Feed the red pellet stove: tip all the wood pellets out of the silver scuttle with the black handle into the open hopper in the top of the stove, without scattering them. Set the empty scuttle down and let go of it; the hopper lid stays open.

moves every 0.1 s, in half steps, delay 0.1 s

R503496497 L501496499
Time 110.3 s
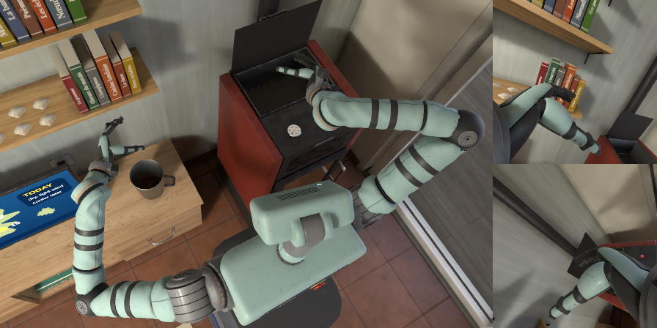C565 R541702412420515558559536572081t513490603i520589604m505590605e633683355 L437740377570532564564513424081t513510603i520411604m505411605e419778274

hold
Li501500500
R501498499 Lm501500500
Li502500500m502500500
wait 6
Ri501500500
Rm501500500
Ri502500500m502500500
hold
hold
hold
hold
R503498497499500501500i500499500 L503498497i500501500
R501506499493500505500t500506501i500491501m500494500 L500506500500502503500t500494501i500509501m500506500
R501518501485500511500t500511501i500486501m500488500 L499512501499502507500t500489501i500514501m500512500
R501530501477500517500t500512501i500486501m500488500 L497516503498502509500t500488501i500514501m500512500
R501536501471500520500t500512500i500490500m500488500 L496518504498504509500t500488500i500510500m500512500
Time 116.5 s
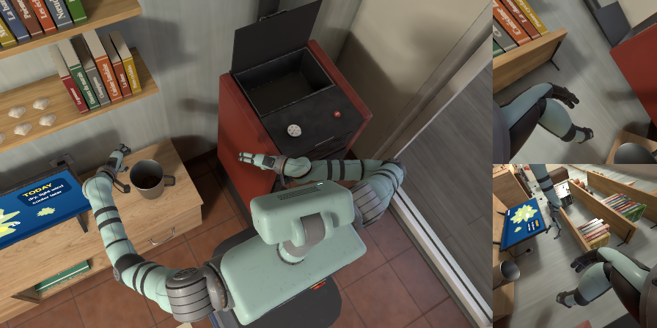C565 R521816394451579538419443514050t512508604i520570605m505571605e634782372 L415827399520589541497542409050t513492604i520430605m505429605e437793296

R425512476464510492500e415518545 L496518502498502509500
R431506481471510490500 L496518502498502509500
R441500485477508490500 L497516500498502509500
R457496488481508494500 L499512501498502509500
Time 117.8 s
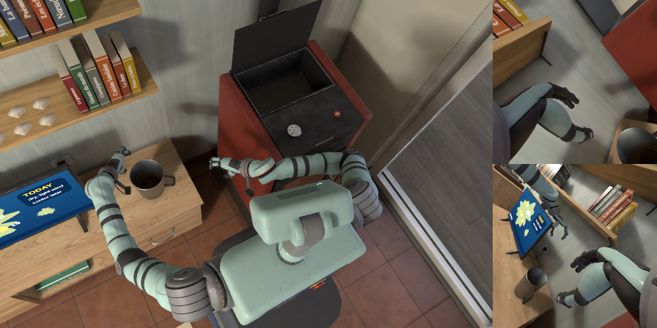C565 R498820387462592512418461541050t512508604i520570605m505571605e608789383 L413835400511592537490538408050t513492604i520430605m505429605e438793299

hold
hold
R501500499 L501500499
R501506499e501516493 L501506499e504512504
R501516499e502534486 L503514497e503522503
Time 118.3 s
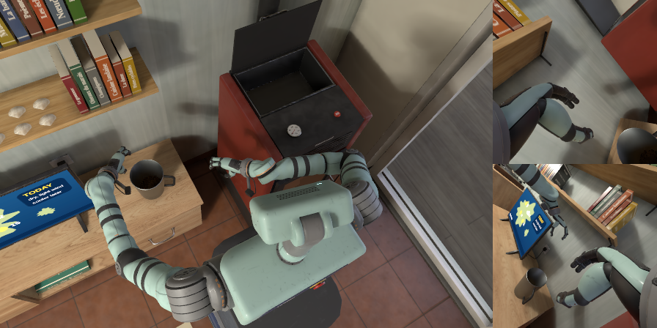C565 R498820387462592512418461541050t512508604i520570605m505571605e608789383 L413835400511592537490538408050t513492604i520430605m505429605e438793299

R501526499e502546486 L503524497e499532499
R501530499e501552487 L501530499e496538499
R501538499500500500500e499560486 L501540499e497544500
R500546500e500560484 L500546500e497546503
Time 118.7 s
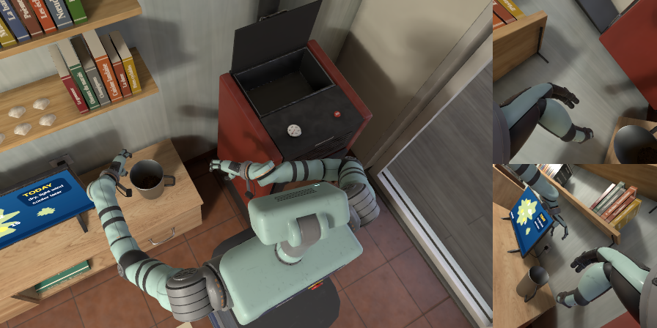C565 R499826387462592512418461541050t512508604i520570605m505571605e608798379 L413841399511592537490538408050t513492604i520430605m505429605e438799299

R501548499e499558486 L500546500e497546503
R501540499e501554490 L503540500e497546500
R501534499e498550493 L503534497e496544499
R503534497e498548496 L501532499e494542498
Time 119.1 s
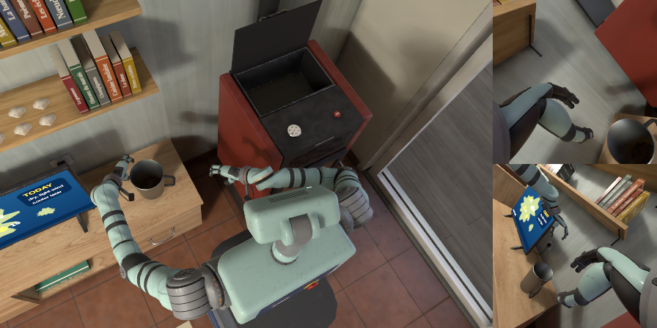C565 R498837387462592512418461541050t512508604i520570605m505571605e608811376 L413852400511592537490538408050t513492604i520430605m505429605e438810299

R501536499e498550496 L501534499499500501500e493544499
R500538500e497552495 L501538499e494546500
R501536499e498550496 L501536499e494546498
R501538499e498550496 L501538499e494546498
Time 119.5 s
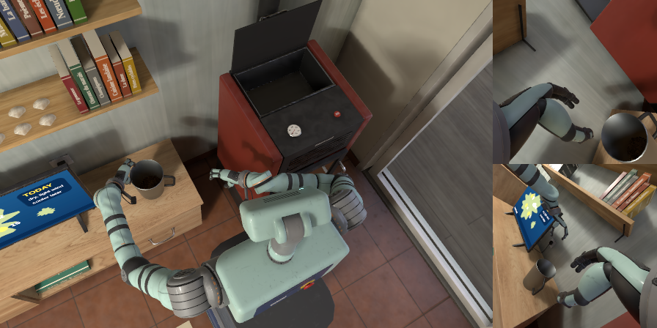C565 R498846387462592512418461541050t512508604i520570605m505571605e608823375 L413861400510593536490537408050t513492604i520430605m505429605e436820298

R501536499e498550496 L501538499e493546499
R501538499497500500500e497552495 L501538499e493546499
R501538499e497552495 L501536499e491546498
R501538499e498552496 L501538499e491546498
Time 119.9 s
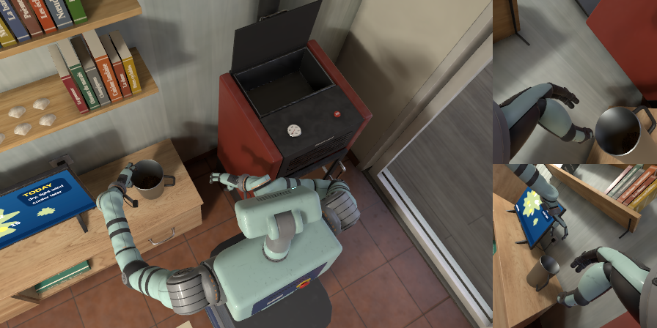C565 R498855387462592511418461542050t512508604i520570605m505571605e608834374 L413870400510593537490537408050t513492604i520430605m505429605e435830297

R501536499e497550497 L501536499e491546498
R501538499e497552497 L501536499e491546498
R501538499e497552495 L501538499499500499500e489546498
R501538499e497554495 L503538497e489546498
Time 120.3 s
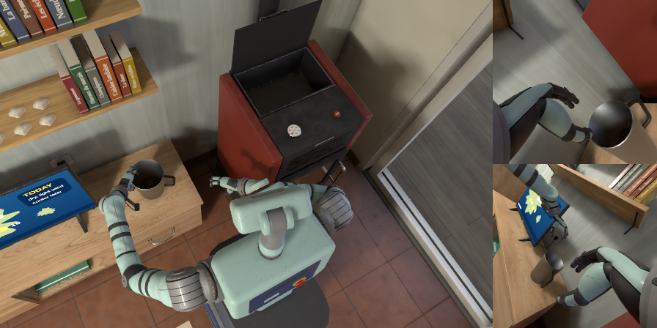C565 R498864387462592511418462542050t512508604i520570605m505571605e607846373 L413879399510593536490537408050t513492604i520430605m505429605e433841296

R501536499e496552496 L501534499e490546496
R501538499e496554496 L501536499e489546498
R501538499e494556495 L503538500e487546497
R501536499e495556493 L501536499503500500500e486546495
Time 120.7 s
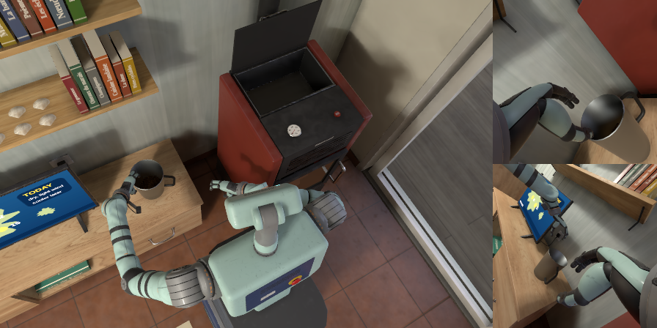C565 R499873387462592511418462542050t512508604i520570605m505571605e607858372 L413889399511593536490537407050t513492604i520430605m505429605e430851295

R501536499e495556493 L500534500e486544495
R501534499501500501500e494556492 L501532499e481542497
R500530500e491558492 L501528499e480542496
R500524500e488558495 L503522500e477540496
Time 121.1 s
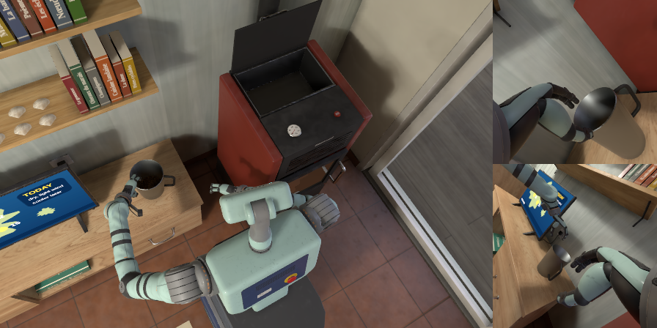C565 R499882387462592511418461542050t512508604i520570605m505571605e606871370 L413897399511592536490537408050t513492604i520430605m505429605e426861293

R501514499e490544494 L503512500e481524497
R501504499503500500500e494522489 L500502500501500501500e487506499
R503498497e498504490 L501494499e494496500
R503498497
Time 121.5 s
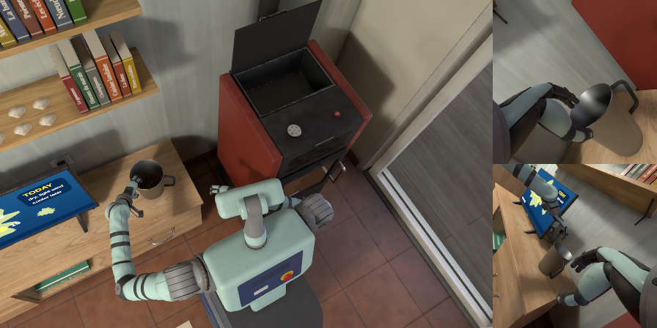C565 R498886387462592512418461541050t512508604i520570605m505571605e604880368 L412900400510592537490538408050t513492604i520430605m505429605e422866292

hold
hold
hold
L504508501496502502500
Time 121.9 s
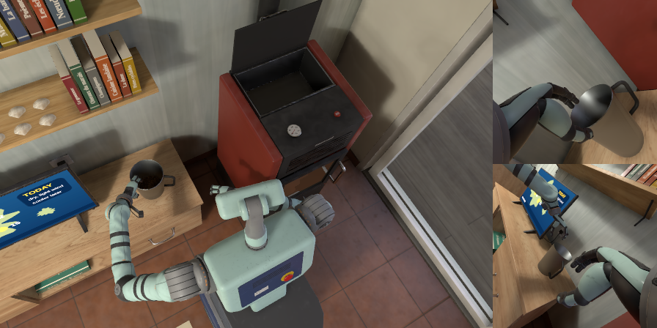C565 R498885387462592512418461541050t512508604i520570605m505571605e604880367 L413900400510592537490538408050t513492604i520430605m505429605e422866292

L506516502492504503500
L506526505489504506500
L506538505488504508500t500497500i500503500m500503500
L507550507486506506500t500491500i500508500m500508500
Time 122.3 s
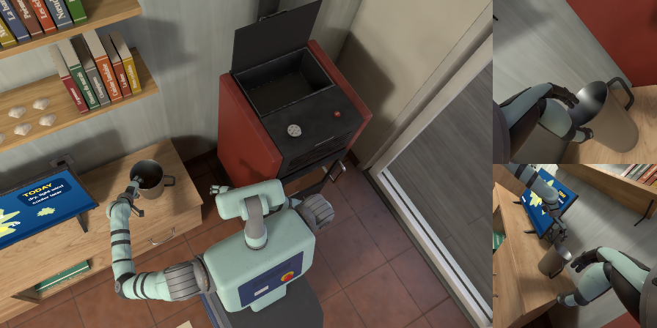C565 R498885387462592512418461541050t512508604i520570605m505571605e604880367 L413904400509594532487533406050t513492604i520430605m505429605e422866294

L507558507486504506500t500488500i500512500m500512500
L506560505489502506500t500488500i500512500m500512500
L504558504493502505500t500490500i500512500m500512500
L504548504t500491500i500506500m500505500
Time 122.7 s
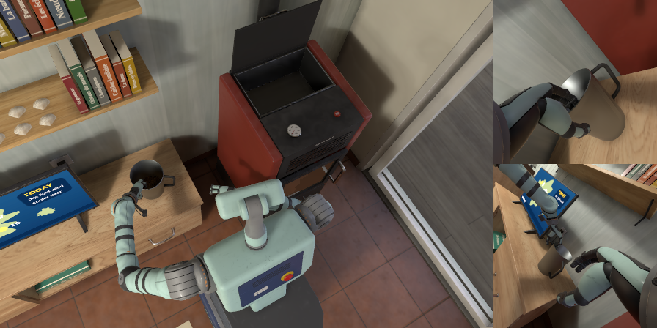C565 R498886387462592512418461541050t512508604i520570605m505571605e604880367 L414917402505597523483523404029t513482604i520440606m505440605e424867300

L503540503499500501500t500497500i500505500m500505500
L503530500t500497500
L503520500499500501500t500499499i500503499m500502499
Lt501491497i499507498m500504498
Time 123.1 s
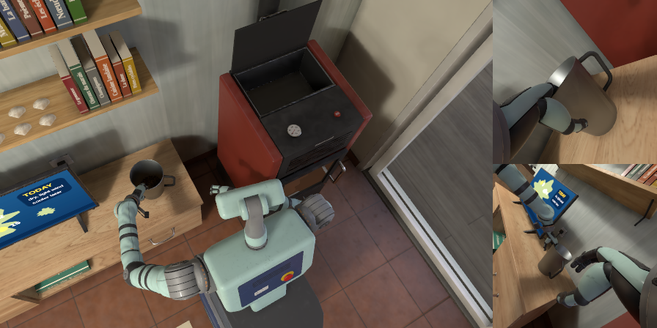C565 R498886387462592512418461541050t512508604i520570605m505571605e604880367 L415927403504598521482522404016t513475605i520446606m505447605e428869304

L500504497t502484494i499510497m500507497
Lt503477490i498514495m499510495
Lt504472484i497519492m499514493
Lt503479487i497518491m499513493
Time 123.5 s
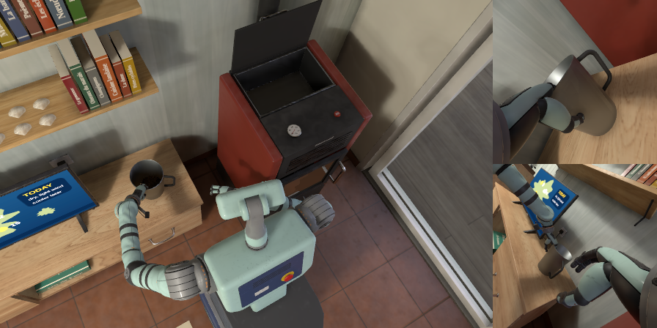C565 R499886387462592512418461541050t512508604i520570605m505571605e604880367 L415927403504598521482522404000t515462600i520449605m505451603e428869305

L501504496t503478486i496521490m499515492
Li495522490m499516492
Li493521490m499515492
hold
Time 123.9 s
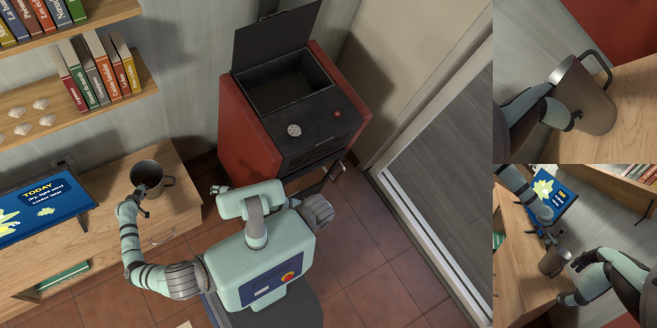C565 R499886387462592512418461541050t512508604i520570605m505571605e604880367 L415927403504597522482522404000t516460600i521450605m506453603e428869305

hold
L504496496499500499500
L508484494501500499500
L521474492506498500500
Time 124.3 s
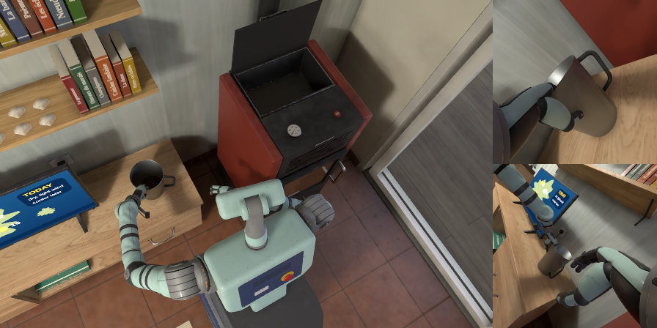C565 R498886387462592512418461541050t512508604i520570605m505571605e604880367 L416927403504597522482523404000t515461600i521451605m505454603e428870304

L535466488507496498500t502476484
L553466485507494498500
L568468483507494498500i496517491m499512492
L581476481507492498500e552536463
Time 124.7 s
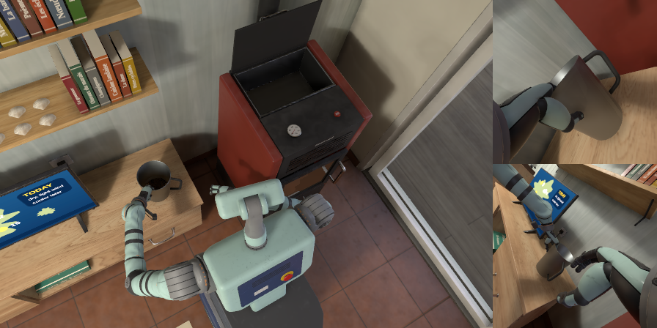C565 R498886387462592512418461541050t512508604i520570605m505571605e604880367 L424922400504596526486526405000t515462600i521453604m505454603e429872297

L587484478506490500500e570544466
L584490478504490498500e573538472
L577494480504492498500e571532477
L567498482503494500500
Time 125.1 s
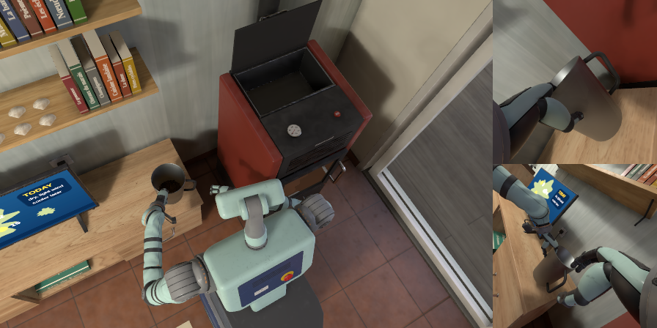C565 R498886387462592512418461541050t512508604i520570605m505571605e604880367 L442919396502596528493528404000t514462600i516453604m506454603e443880289

L556502485501494499500
L542502489
L531500492503498500500
L517498496
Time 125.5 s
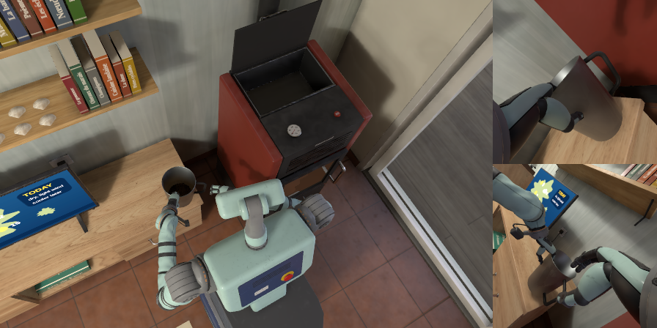C565 R499886387462592512418461541050t512508604i520570605m505571605e603880367 L453921393501596528497528404000t514462601i516453604m506454603e456885286

L505496497
hold
hold
Lt503474483i500516493m498514492
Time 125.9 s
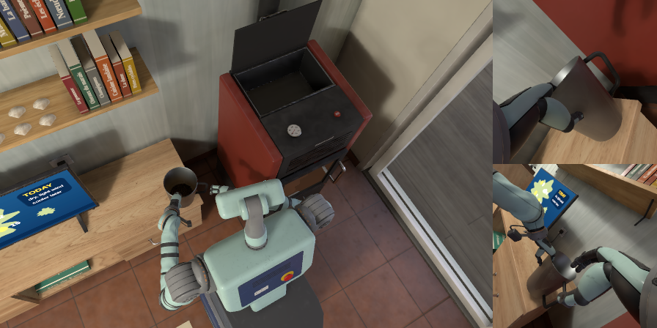C565 R498886387462592512418461541050t512508604i520570605m505571605e603880367 L454921393501596528497528404000t514462601i516453604m506454603e458885285

L501492499506500500500
hold
L500500497506498500500i496513494m499514491
L497506497506496500500t503473482i495511495m499515490
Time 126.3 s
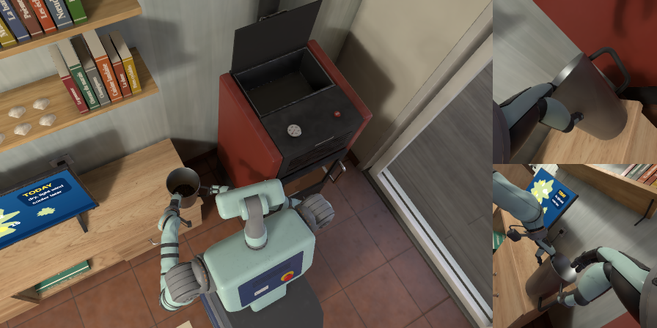C565 R499886387462592512418461541050t512508604i520570605m505571605e603880367 L454921393501595530497530405000t513463601i522456604m505453604e458885285

L499512499508494499500
L499520499508494499500
L500518497507496498500
L500512497506498500500
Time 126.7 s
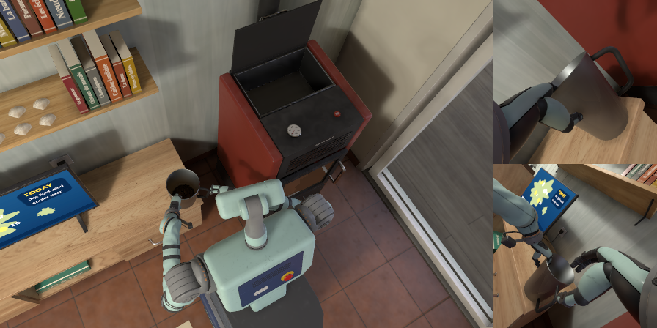C565 R499886387462592512418461541050t512508604i520570605m505571605e603880367 L454926393500594533501533406000t512463601i520455604m506453604e460885284

L500506497
Lt505473482i497512494m498516489
hold
hold
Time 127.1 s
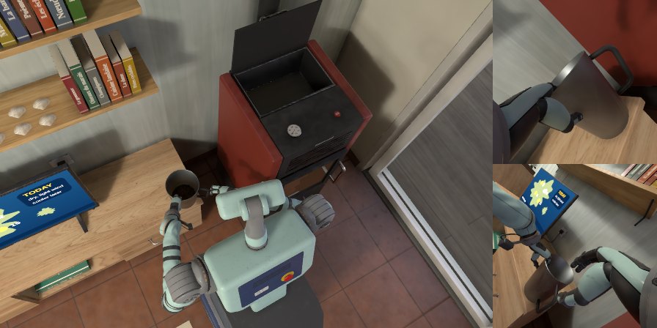C565 R499886387462592512418461541050t512508604i520570605m505571605e603880367 L454927393500594535502535406000t513462601i520455604m505453604e460885283

hold
L501494499503500500500
hold
hold
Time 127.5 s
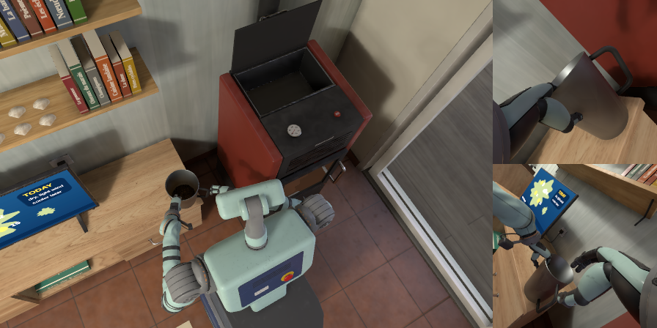C565 R499886387462592512418461541050t512508604i520570605m505571605e603880367 L454927393501594535502535406000t512463601i520455604m505453604e460885283

hold
L501494499503500500500
Lt506473482
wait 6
L501496499500500500500t506474484i498510496m499515490
Lt503488494i499505498m500507496
Lt500501500i499500500m499500500
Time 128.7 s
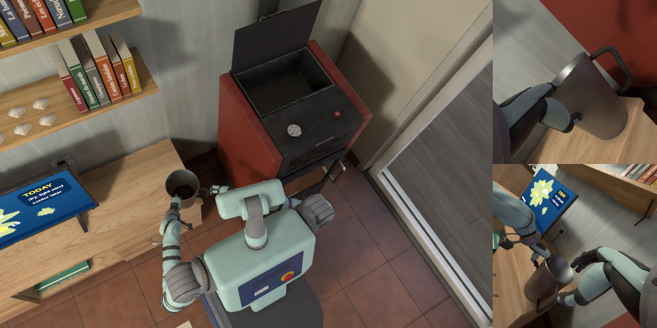C565 R499886387462592512418461541050t512508604i520570605m505571605e603880367 L454927393501594535502535406000t513463601i520455604m505453604e460885283

Li500499500m499499500
Lt499501500i500498500m499498500
Lt500501500i500498500m500497500
Lt500502500i500496500m500496500
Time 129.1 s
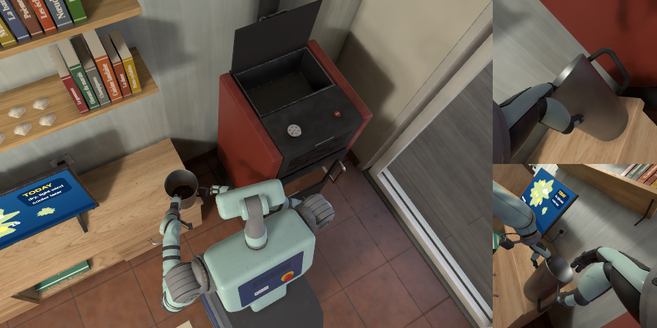C565 R499886387462592512418461541050t512508604i520570605m505571605e603880367 L454927393501594535502535406001t512466601i520453605m505452604e460885283

hold
Lm500499500
L501496499499500501500t500509502i500491500m500494501
L500490500497500503500t500516503i500484500m500488501
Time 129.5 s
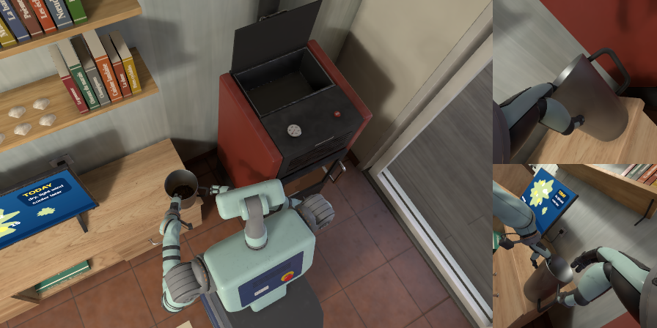C565 R499886387462592512418461541050t512508604i520570605m505571605e603880367 L454927393501594535502535406006t512468601i520449605m504448604e460885283

L500478500497500503500t500521503i500476499m501483501
L500466497496500502500t500517501i500485500m501486500
L501452496t500511500i500494500
L501440496497500500500i500501501m500496500
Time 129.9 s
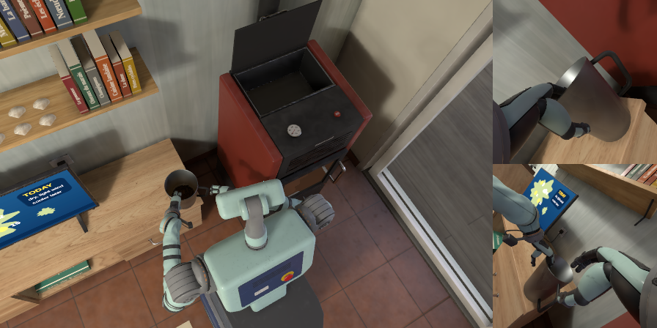C565 R499886387462592512418461541050t512508604i520570605m505571605e603880367 L454923392499595532502532405043t512486605i520428604m505433605e461886284

L498428493t500503500
L495418490501500499500
R497494500497500497500 L485414481507500498500
R492490501495502493500 L473412470511498496500
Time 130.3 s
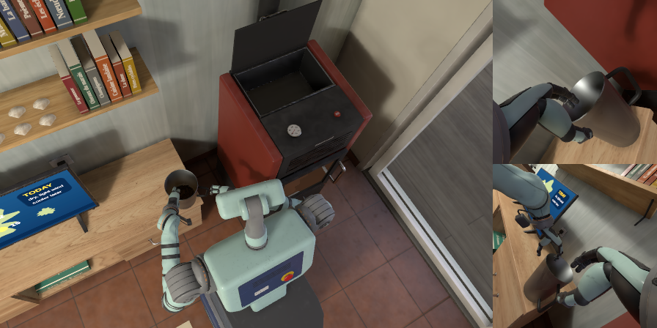C565 R499886387462592512418461541050t512508604i520570605m505571605e603880367 L453907391500595531502531405050t512492604i520429605m505430605e460885284

R486484501495504488500 L459418461515498495500
R482480503493504483500 L446428452519500493500e460480449
R473480506496508480500 L436442446521500494500e456472435
R466484508500514479500 L429452445521498494500
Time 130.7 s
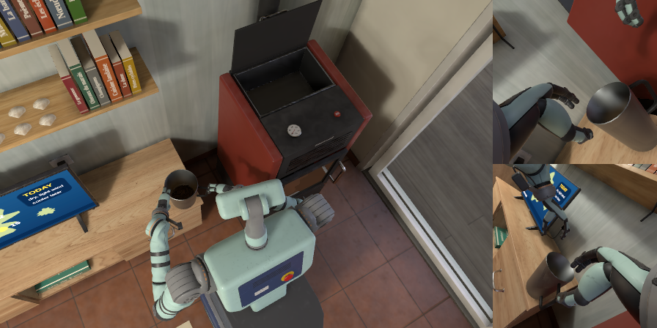C565 R496883387470595509416470544050t512508604i520570605m505571605e594882370 L445890383503591542504542409050t512492604i520429605m505430605e453882275

R459496510505520483500 L424460444521498492500
R453512511512524489500e433502500 L423466442521498492500
R450530512515524498500e463492523 L426472445519500493500e456442432
R453542511513520506500e482492524 L429476450518500495500
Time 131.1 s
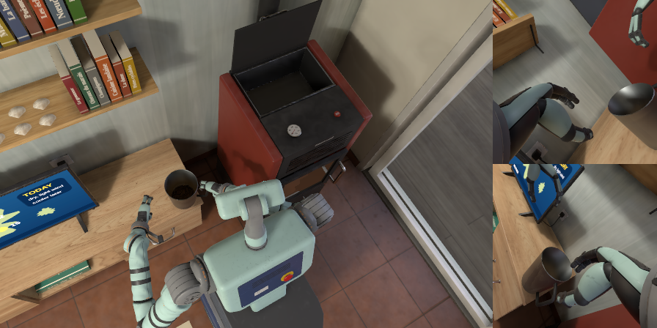C565 R487884390484598515420479555050t512508604i520570605m505571605e576884369 L428881371507583555507555417050t512492604i520429605m505430605e442872258

R458546511509514511500 L437480457514498496500
R465542509506508514500 L444484461513498498500
R473534506505504512500 L454486467511498496500
R480526504502502510500 L464488474508498497500
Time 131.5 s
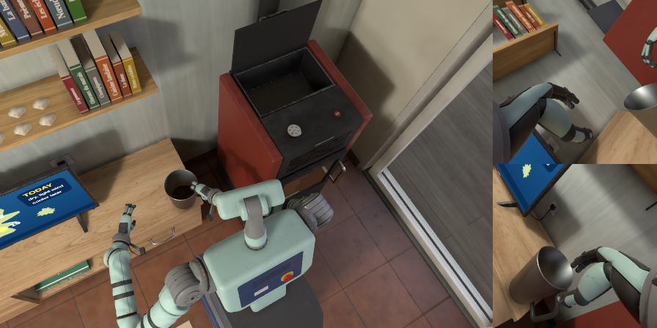C565 R477893393481595524428470563050t512508604i520570605m505571605e573883372 L414876362510576564509563423050t512492604i520429605m505430605e436862248

R489516504 L479492484506500500500
hold
L500496500
R501496499
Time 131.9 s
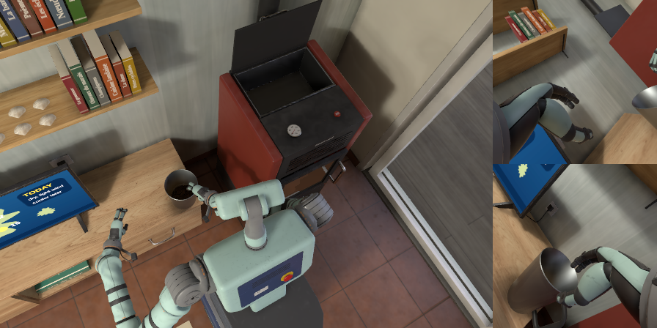C565 R474898394478594525430466563050t512508604i520570605m505571605e572882373 L409875358511573567510567426050t512492604i520429605m505430605e438862247

hold
R500506500497500500500
R499518504494500498500
R496530507493500496500e495496512
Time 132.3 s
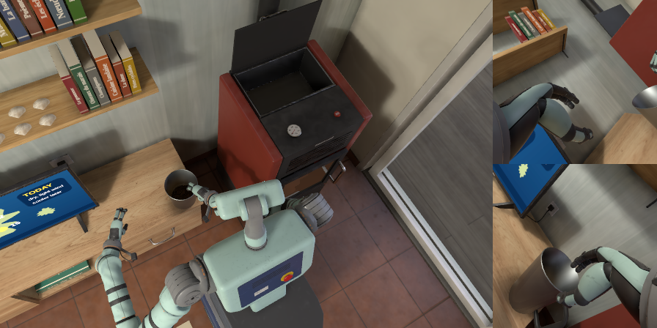C565 R473899394478595524430468564050t512508604i520570605m505571605e572882373 L409875358511573567510567426050t512492604i520429605m505430605e437862247

R495540506491498495500t500502500i500499500m500499500e495494514
R495550506491498495500t500507500i500494500m500494500e495496512
R493558505491498495500t500513500i500488500m500488500e492496509
R495560506493498496500t500512500i500488500m500488500e492496506
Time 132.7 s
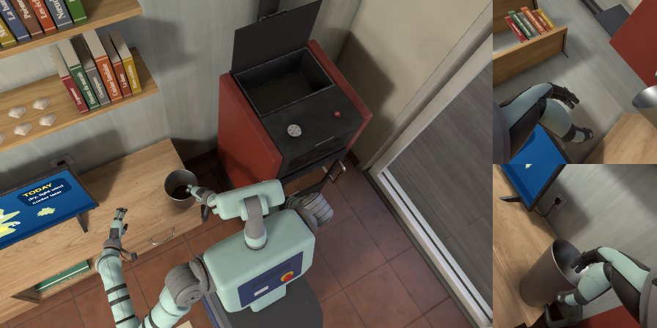C565 R472910395482597517428475565044t512511604i520568605m505568605e571881375 L409875358510573567510567426050t512492604i520429605m505430605e437862247

R496556504494500498500t500511500i500488500m500488500e493496505
R499548501t500509500i500494500e492498503
R499540501499500499500t500503500i500494500
R501530501t500503500i500499500m500496500
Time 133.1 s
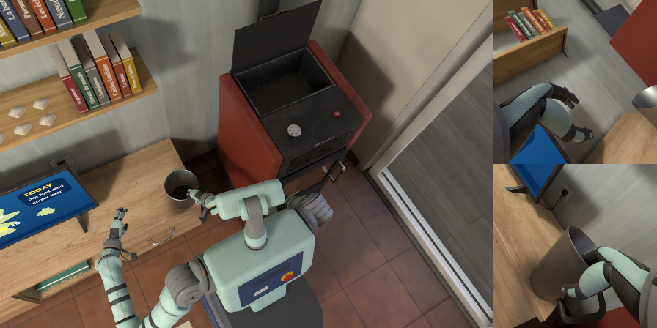C565 R471923396484598514427479565019t513524605i520556606m505555605e570881376 L409875358510573567510567426050t512492604i520429605m505430605e437862247

R501520501t500500499i500497499m500499499
R501512499t501509497i499494498m500496498
Rt502517493i499489496m500492496
Rt503525489i498485495m499489495
